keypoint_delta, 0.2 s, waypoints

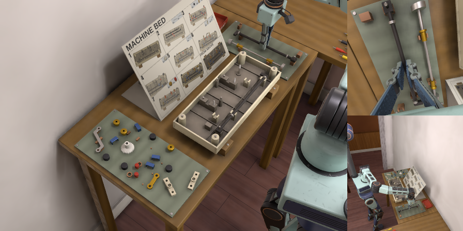R 338 1060 1158, 0 100 0, -62 0 -79, 8. Base. Camera 1093, -1 79 61, 100 1 0

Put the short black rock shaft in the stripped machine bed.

R498474497497500493504500507 B500500500
